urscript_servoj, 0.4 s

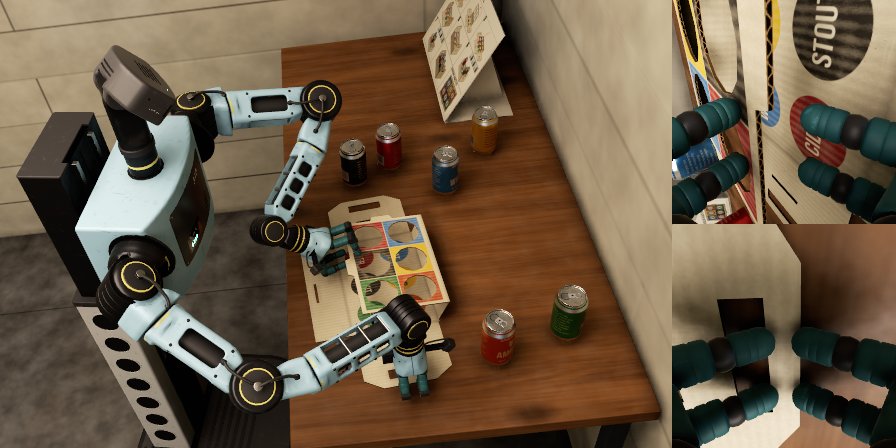R joints 54 25 -59 72 -125 92 -67, 546 -164 -7, 0 0 -100, 24 -97 0, 8, tips 19 -12 108, 19 12 108, -19 13 108, -19 -11 108. L joints 86 25 -128 132 -159 103 -44, 404 127 48, 77 22 -60, -58 -16 -80, 30, tips 19 16 108, 19 -30 114, -19 -29 113, -19 16 109. Torso joints 633. Base. Camera 616 -998 1353, -15 68 -72, 99 11 -9
servoj([0.9455, 0.4373, -1.0315, 1.2540, -2.1787, 1.5997, -1.1659]) # right
rq_move(238) # right
set_thumb([0.019, -0.012, 0.108]) # right
set_index([0.019, 0.012, 0.108]) # right
set_middle([-0.019, 0.013, 0.108]) # right
set_ring([-0.019, -0.011, 0.108]) # right
servoj([1.4982, 0.4318, -2.2269, 2.2992, -2.7785, 1.7950, -0.7683]) # left
rq_move(187) # left
set_thumb([0.019, 0.016, 0.108]) # left
set_index([0.019, -0.030, 0.114]) # left
set_middle([-0.019, -0.029, 0.113]) # left
set_ring([-0.019, 0.016, 0.109]) # left
set_torso([0.633])
set_base([0.000, 0.000, 0.0000])

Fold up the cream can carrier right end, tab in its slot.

servoj([0.9430, 0.4333, -1.0331, 1.2436, -2.1785, 1.5966, -1.1670]) # right
rq_move(255) # right
set_thumb([0.019, 0.001, 0.098]) # right
set_index([0.019, -0.005, 0.093]) # right
set_middle([-0.019, -0.005, 0.092]) # right
set_ring([-0.019, 0.006, 0.092]) # right
servoj([1.5295, 0.3369, -2.2917, 2.2353, -2.7869, 1.8162, -0.6936]) # left
rq_move(198) # left
set_thumb([0.019, 0.012, 0.109]) # left
set_index([0.019, -0.029, 0.114]) # left
set_middle([-0.019, -0.029, 0.112]) # left
set_ring([-0.019, 0.011, 0.109]) # left
set_base([0.000, 0.000, 0.0003])
